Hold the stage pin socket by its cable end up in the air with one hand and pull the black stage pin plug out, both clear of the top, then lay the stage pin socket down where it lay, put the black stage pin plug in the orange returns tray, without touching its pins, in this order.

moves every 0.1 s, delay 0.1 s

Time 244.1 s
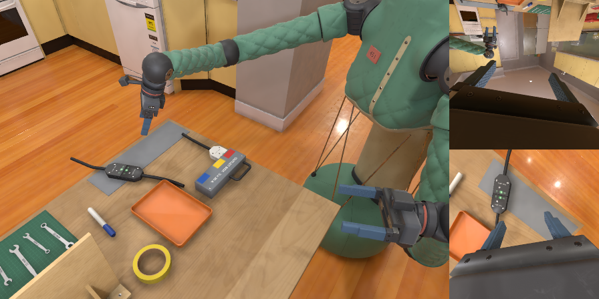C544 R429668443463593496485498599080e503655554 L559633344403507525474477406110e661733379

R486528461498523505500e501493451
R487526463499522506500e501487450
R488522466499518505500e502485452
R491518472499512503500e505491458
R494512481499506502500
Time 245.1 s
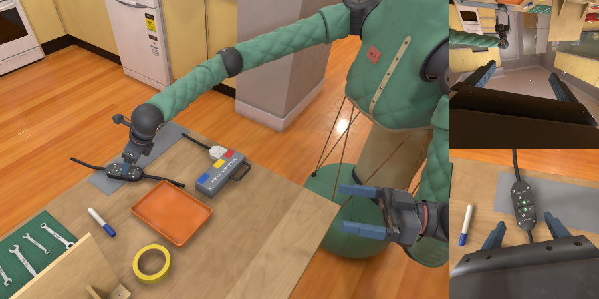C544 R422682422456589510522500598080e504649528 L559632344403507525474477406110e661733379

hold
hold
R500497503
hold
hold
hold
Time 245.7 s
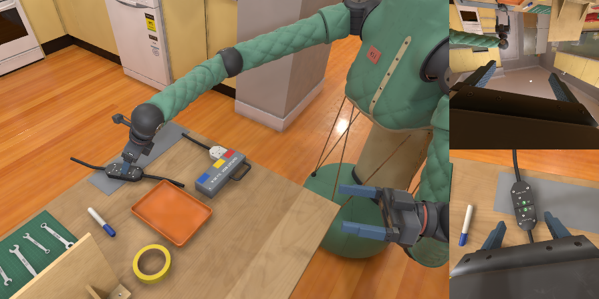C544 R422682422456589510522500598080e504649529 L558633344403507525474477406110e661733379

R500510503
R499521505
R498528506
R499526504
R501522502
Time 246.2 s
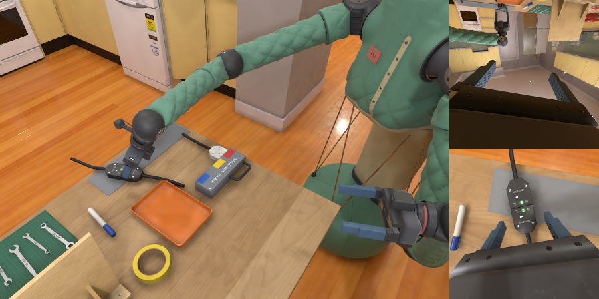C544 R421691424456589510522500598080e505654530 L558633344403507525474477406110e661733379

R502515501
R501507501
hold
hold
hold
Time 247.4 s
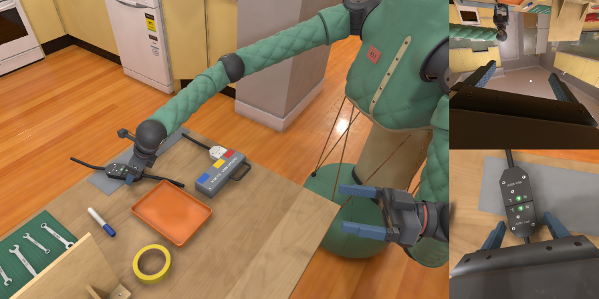C544 R421697424456589510522500598080e506656530 L558633344403507525474477406110e661733379

R500498501500500500460 L501498501500500500470
R500498501500500500460
R501498501500500500460
R501498501500500500460
R501499502500500500460
R500498502499500500490
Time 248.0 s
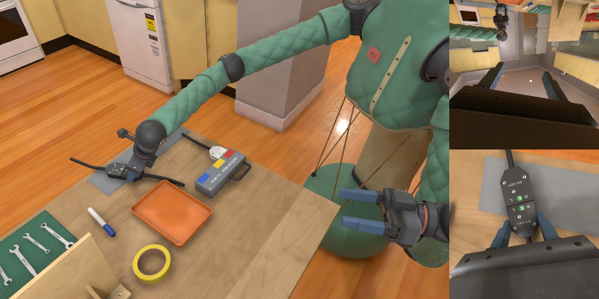C544 R421697424456589510522499598054e506656530 L559633344403507525474477406080e661733379

R500492501500500500490 L497499505496501499500
R501480501500500500490 L492500510490502497500
R502467501500497499500 L487501514484503495500
R503460502501492498500 L483502519479505493500
R505461503502485497500 L480503521476507492500
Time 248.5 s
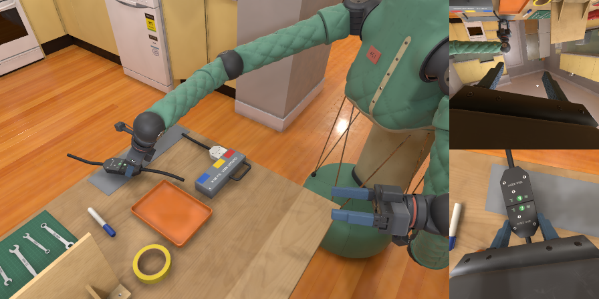C544 R422687424457590508517499599054e504651531 L553634349405519526468460414080e663728370

R507469504503479495500 L478503522475509491500
R509477506503475494500 L478503522475510492500e493472463
R511480507503474494500 L479503522475511492500
R513482510502473495500 L479502523476512493500
R515484511501473496500 L480502522477513493500
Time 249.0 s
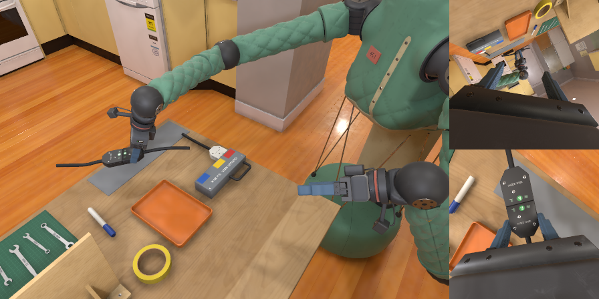C544 R426675426465594496473494596054e501645541 L541636360415545529447434447080e661713351

R517486513501473497500 L479502523477515493500
R518489513501473497500e500504519 L479501522478516494500
R518491514500472498500 L479501522478517494500
R519493514500473498500 L480501522479518495500
R519493515499473499500 L479501522480519495500e466474487
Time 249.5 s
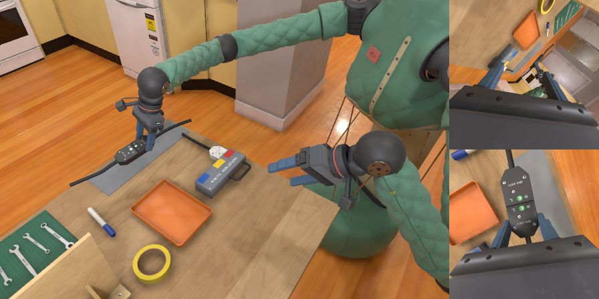C544 R435670433475595482430495571054e500646555 L530638371430565529431428494080e650695336

R519493515498472500500 L479501522480520496500
R518493514498473501500 L479501522481520496500
R519492514497473501500 L479500522482521497500
R520493515497472502500 L479500522483522498500
R520493515496472503500 L478501523484523498500
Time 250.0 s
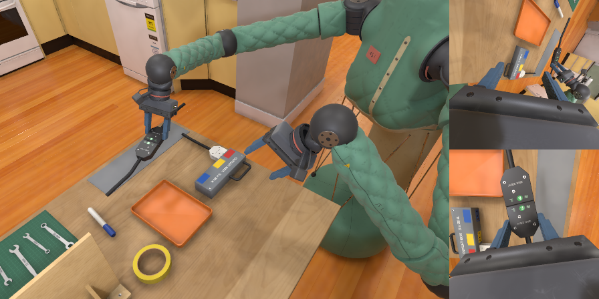C544 R445667440486594469404495528054e501647570 L518640382445579527434439543080e632682333

R519493514495473503500 L478500523484523499500
R518493515495474504500 L478500523485523500500e470475499
R518493514495474504500 L478500522486524501500e475471496
R519492514494474505500 L478499522487525501500e471476502
R516493512494478504500 L478499522488525502500
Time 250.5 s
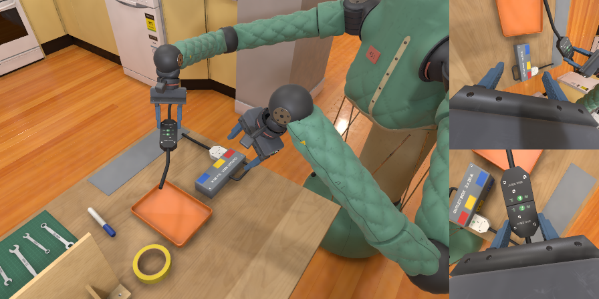C544 R455664447497590456403487481054e504650583 L506641394458587526461457581080e617669332

R512495510495484504500 L477500523489525504500
R508496506497489503500 L476500523490526506500
R504497503 L476499523491525507500
L477499522491525507500
L476499523491526507500
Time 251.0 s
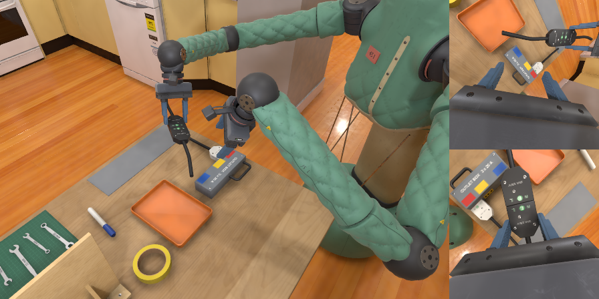C544 R458663449501588452408482466054e506651587 L493642405462588529507472596080e603665338

L476499523491526507500
L477499523492526508500
L478500522492525508500
L477500522492526508500
L478501522492525508500
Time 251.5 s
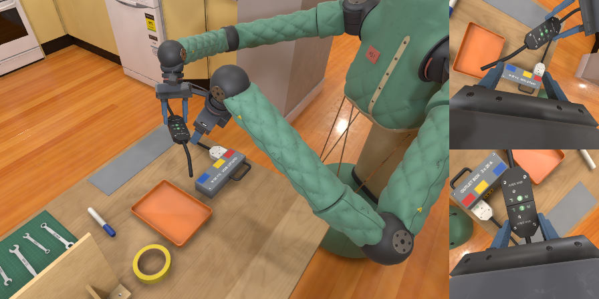C544 R458663449501588452408482466054e505651587 L480642417465588533553490584080e591661345

L479505522492525508500
L480508521492526508500
R502498500499500500500 L482513520493526508500
L485518518493525508500
R501498500 L487521516493524508500
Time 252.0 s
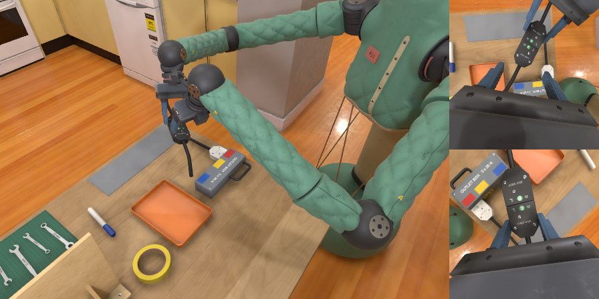C544 R458664449501588452408482466054e506651587 L469649428469588536586510551080e583659352

R501497500 L489523514495519506500
L491525513498510504500
L492524511
L494520508
L496513506500500500500
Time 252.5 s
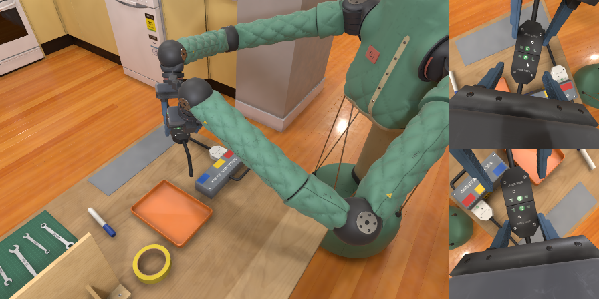C544 R458664450501588452408482466054e506651587 L464662434470588537592517534080e581664357

L499505503
hold
hold
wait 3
R501497499 L502497499
L503496499
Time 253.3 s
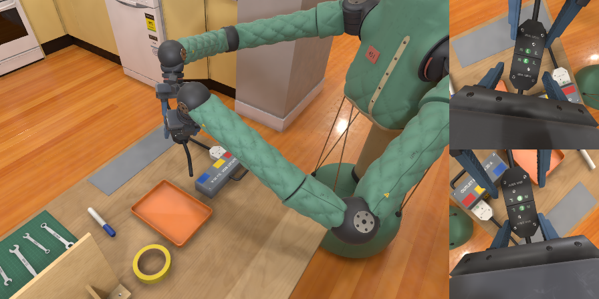C544 R458663449501588452408482466054e506651587 L463663435470588537593517534080e581665358

hold
hold
hold
L501499500500500500460
L501499500500500500460
L501498500500500500460
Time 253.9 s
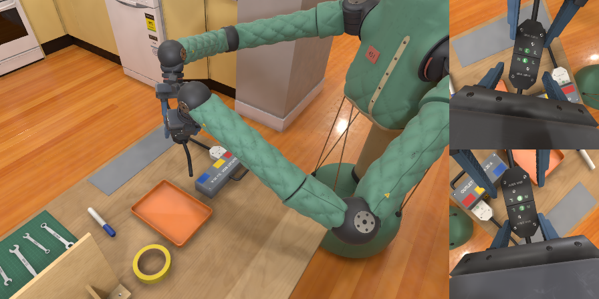C544 R458663449501588452408482466054e506651587 L464663435470588537593517534070e581664358

L501498499500500501460
L501498500500500501490
R502498499 L502498500500500500490
L502498498500500500490
L503498495
L504498491
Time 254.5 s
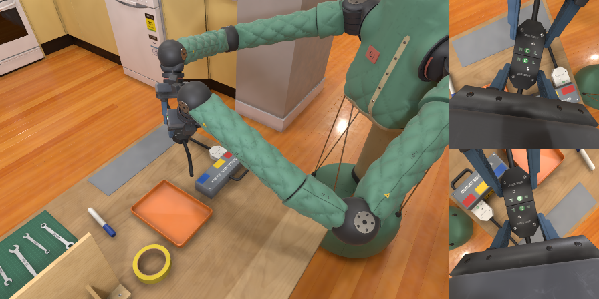C544 R458663449501587452408482466054e506651587 L464663435470588537593517534054e581665357

L506498487
L508498481
L509498475
L511498470
L511497471
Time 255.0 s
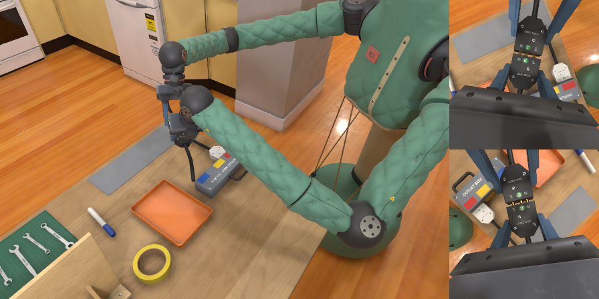C544 R458664449501587451408482466054e506651587 L466663428470588538592517534054e586665352

L509497480
L505498490
hold
hold
R501498500
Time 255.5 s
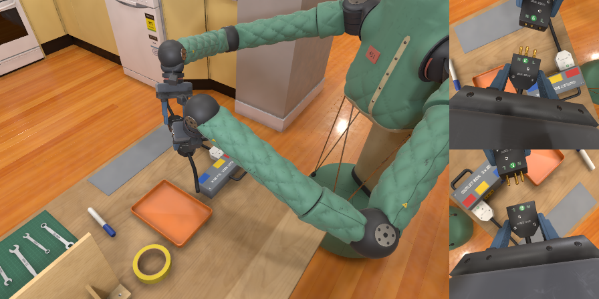C544 R458663449501588452408482466054e506651587 L469663421470588537592517534054e589665349

R499498498501503499500 L500498498500499500500
R495500495503509498500 L499499494500496499500
R490502492504515497500 L498501491500492498500
R485504489505521496500 L498502488500488497500
R483504487505525495500 L497502486500486497500
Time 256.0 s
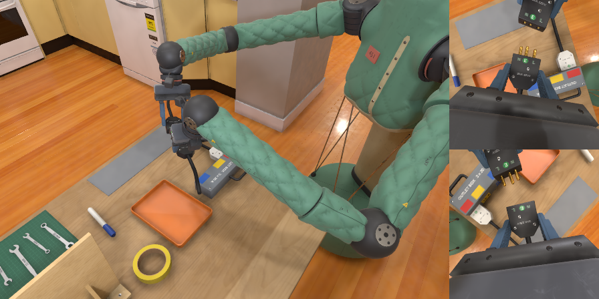C544 R454665446496590456402488485054e504650582 L468664417469589534589515544054e590665349

R482504486505527496500 L497502485500486497500
R482504487505527497500 L496503485500485498500
R482504487504527497500 L496502485500485498500
R482503487503527498500 L496502485501485498500
R482503487502528499500 L496502485501484498500
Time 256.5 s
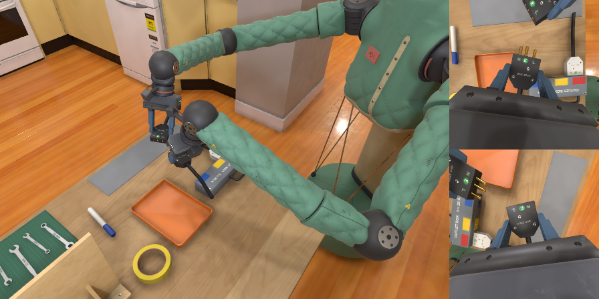C544 R445668440485593467404495528054e501647569 L465666410465590526576511564054e591665348

R483504487502528499500 L496503484501484498500
R482505487501528500500e499503465 L496503484501485498500
R482504486501528501500 L496503485501485499500
R482504487500529501500 L496503485500484499500
R482503488499528502500 L497504485501484499500e499501501
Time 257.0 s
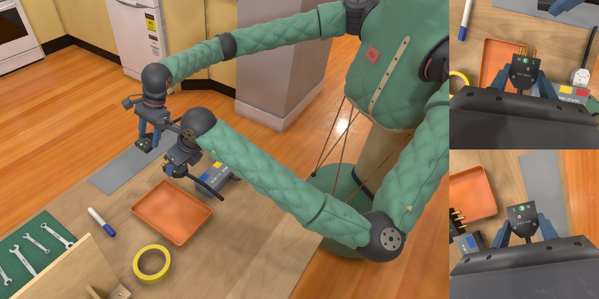C544 R435671432473594480430495571054e501646554 L463669402462591518556507583054e592666347

R482505487499528503500 L496504485501484500500
R483507488498528504500 L496504486501485500500
R485510489498528504500 L496505486501485500500
R487514492497527504500 L497506487501484500500
R489516493496527505500 L497506487502484501500
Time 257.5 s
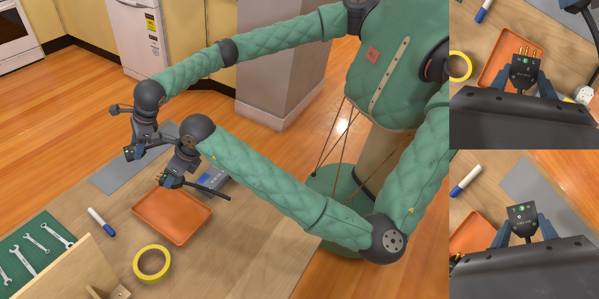C544 R425676426462592494474495597054e502647540 L460672393459591509530504595054e593667347

R491520496496524506500 L496506488502485501500
R494525497497519505500 L496508488502485501500
R496529499498512503500 L497509489501485501500
R499529500 L498509491501486502500
R501525501500501501500 L498508492501488502500
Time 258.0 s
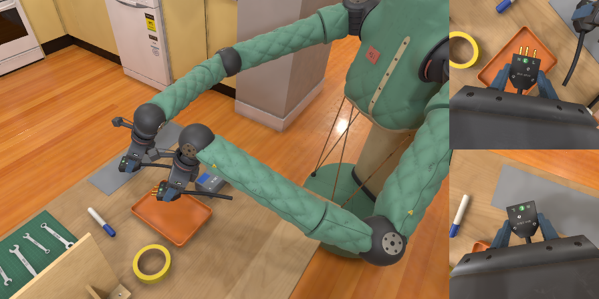C544 R421689423455589504508500600054e504653534 L458677387456590500502501600054e595671348

R501518502 L498509493501492501500
R501512501 L499509494501495500500
hold
L500500500
hold
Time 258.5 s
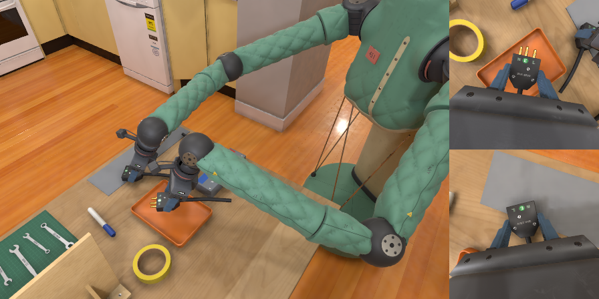C544 R421697423455589504508500600054e505656534 L457682383455589497491499600054e596673349

hold
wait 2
R500498502 L501498503
hold
hold
R501498502 L500497501
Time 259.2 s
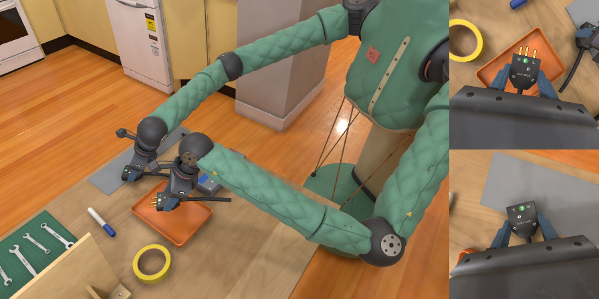C544 R421697424455589504508500600054e505656534 L457682384455589497492500600054e596673349

hold
R501499501500500500526
hold
hold
hold
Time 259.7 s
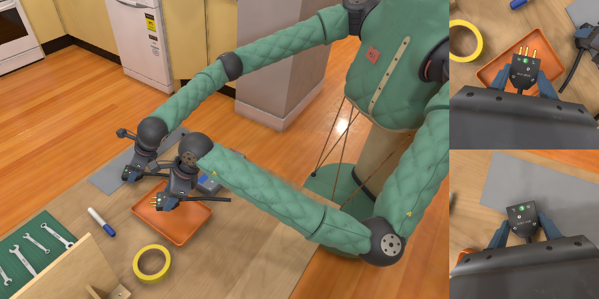C544 R421697424455589504508499600080e505656534 L457682384455589497492500600054e595673349

R501497501
R502486501
R504473501
R507461502499499500500
R511455503499497500500e496488500 L501499501
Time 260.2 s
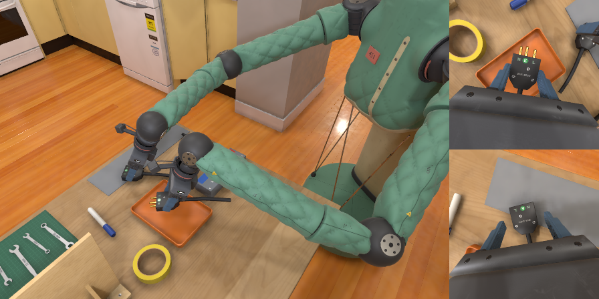C544 R423688424455589504508500600080e504653535 L457682384455589497492499600054e595673349

R515452509500495500500e495488506 L501508501
R519456513500495500500e495489512 L501519501
R518463516500495500500e496493515 L501526501
R516474513500496499500 L500525502
R509486509 L501522501
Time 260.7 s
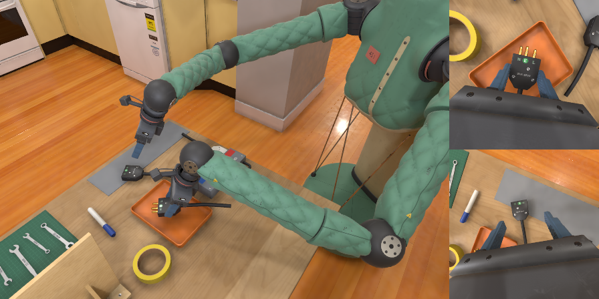C544 R431668429454589500499500600080e501648545 L457692384455589497492500600054e598677350

R504493504500499500500 L501516501
L501507500
hold
hold
L500499502500500500520
hold
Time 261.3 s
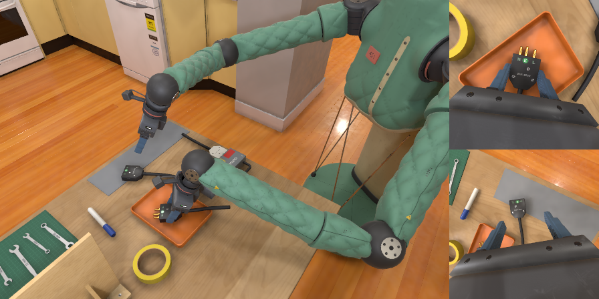C544 R432667430454589499498500600080e501647546 L457697384455589497492500600054e599680350

hold
hold
L502492501
L504480501
L505467501e493487497
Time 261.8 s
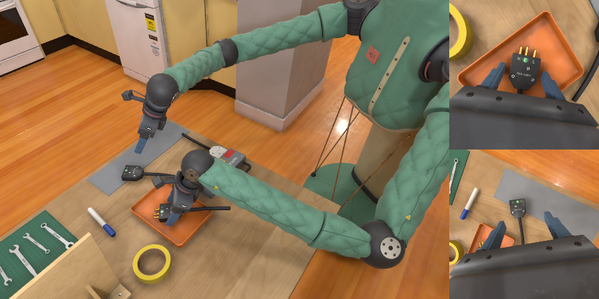C544 R432667430454589499498500600080e501647546 L457695384455589497492500600074e599679350

L507457502
L509451501
L511451502
L511453502
L510462502
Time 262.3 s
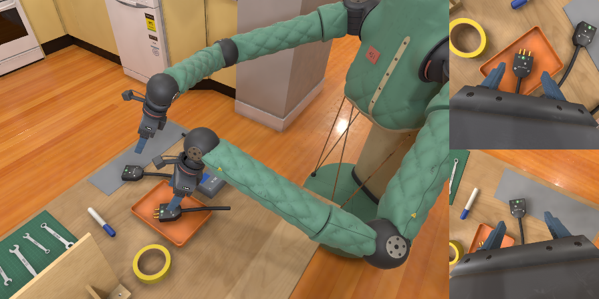C544 R432667430454589499498500600080e501647546 L462673384455589497492500600074e596670346

L507476502
L504488502
hold
L500498501
hold
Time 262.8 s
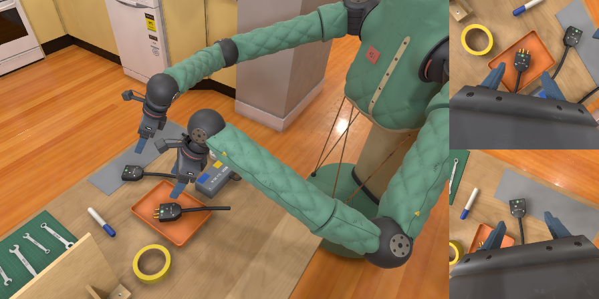C544 R432667430454589499498500600080e501647546 L464665385455589497492499600074e596667345

hold
hold
hold
hold
hold
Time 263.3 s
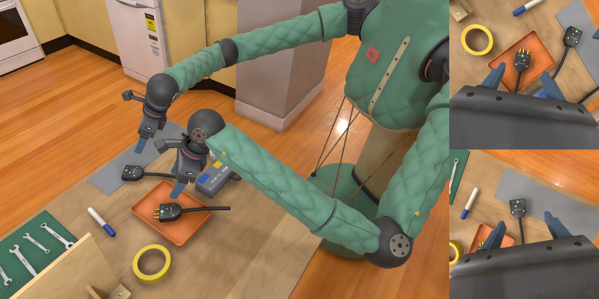C544 R432667430454589499498500600080e501647546 L464665385455589497492499600074e596667345

hold
hold
hold
hold
hold
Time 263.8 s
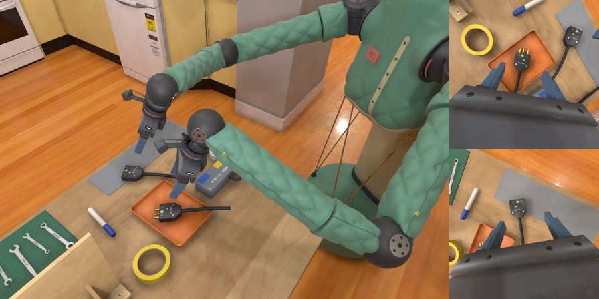C544 R432667430454589499498500600080e501647546 L464665385455589497492499600074e596667345

done
